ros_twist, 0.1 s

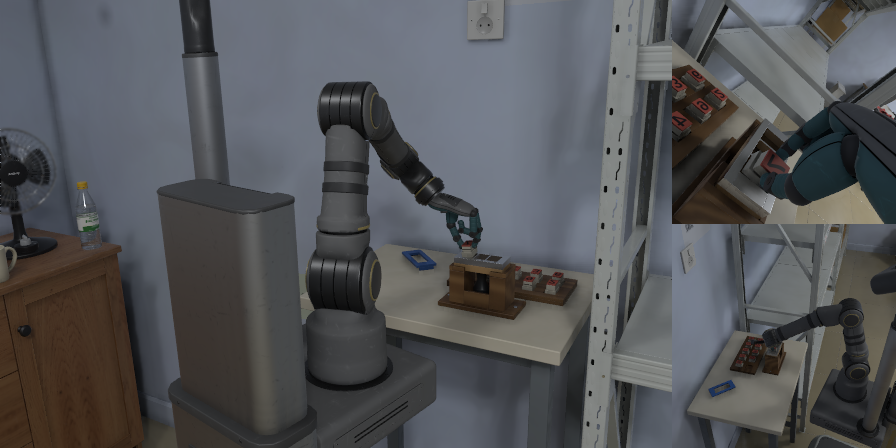R 433 10 132, 13 -14 -98, 18 -97 16, 5, tips 13 27 104, 13 52 105, 5 38 53. Base. Camera -632 -666 545, 69 67 -28, 69 -72 -4

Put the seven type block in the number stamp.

twist: {linear: {x: 0.011, y: 0.000, z: -0.025}, angular: {x: 0.22, y: 0.22, z: 0.00}}
gripper: {position: 0.000}
thumb: {thumb_x: 0.000, thumb_y: 0.000, thumb_z: 0.000}
index: {index_x: 0.000, index_y: 0.000, index_z: 0.000}
middle: {middle_x: 0.000, middle_y: 0.000, middle_z: 0.000}
cmd_vel: {linear: {x: 0.000, y: 0.000}, angular: {z: 0.00}}
